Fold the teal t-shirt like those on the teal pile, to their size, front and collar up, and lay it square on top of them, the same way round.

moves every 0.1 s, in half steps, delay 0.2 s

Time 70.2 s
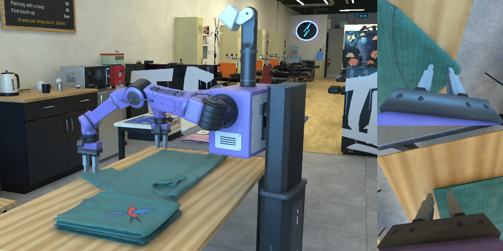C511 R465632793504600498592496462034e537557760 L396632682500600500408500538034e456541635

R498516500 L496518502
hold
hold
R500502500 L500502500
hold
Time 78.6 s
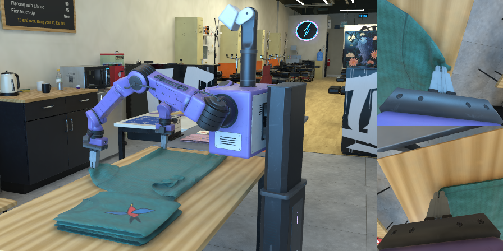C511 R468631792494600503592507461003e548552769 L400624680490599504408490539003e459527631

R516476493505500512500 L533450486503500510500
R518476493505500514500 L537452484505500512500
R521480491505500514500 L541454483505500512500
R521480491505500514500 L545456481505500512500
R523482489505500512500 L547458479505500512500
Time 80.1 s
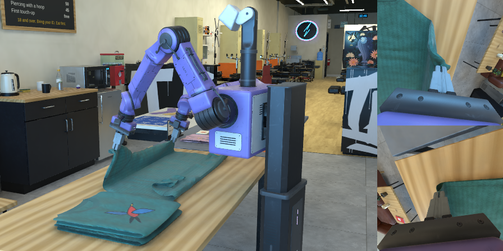C511 R481621787468594513586535464003e578545779 L427602669467593514414464536003e488493621

R519498491503500508500 L541498483503500508500
R515500491502500506500 L533500484
R508500495502500504500
L510500495
hold
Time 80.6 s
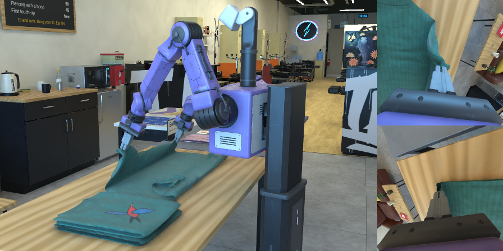C511 R485621785462591515584541465003e585546780 L435601665462591516416459535003e499488622

R500500500
hold
hold
hold
hold
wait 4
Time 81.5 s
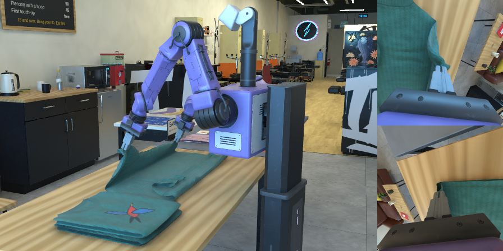C511 R485621785462591516584541465003e586546780 L436601665462591516416459535003e500488622

hold
R500500502 L498500502
R498500502 L496500502 B498500500
R494500504 L494500504 B496500500
R492500505 L492498505 B495500500
R487498507 L489498507 B494500500
R483500511 L483498511 B492500500
R479500513 L481500513 B490500500
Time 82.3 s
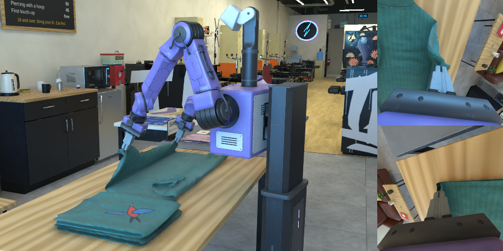C511 R485621785462591516584541465003e586546779 L436601665462591516416459535003e500488621

R479498515 L479498513 B489500500
R477498515 L477498515 B488500500
R473498516 L473500516 B487500500
R471500518 L469500520 B486500499
R469500520 L469500520 B485500499
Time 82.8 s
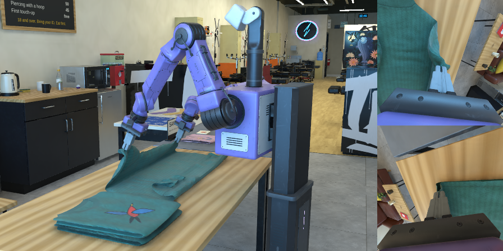C511 R486621784462591516584541465003e587546776 L437601664462591516416459535003e502490619

R466500522 L466498522 B485500500
R466498522502500502500 L466498522 B484500500
R464498524 L464500522 B483500500
R464498524 L464500522 B483500500
R464500524 L464500524 B483500500
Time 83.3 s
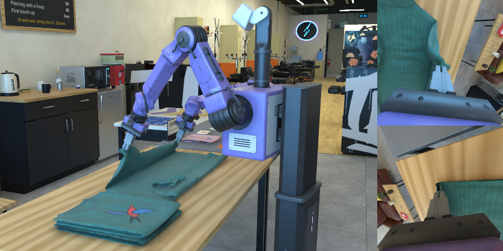C511 R486621784462591516584541465003e587546771 L437601664462591516416459535003e503492617

R462500524 L462500524 B483500500
R462500524 L462500524 B483500499
R462498524 L464498524 B483500499
R466498522 L466500524 B484500500
R466498522 L466498522 B485500500
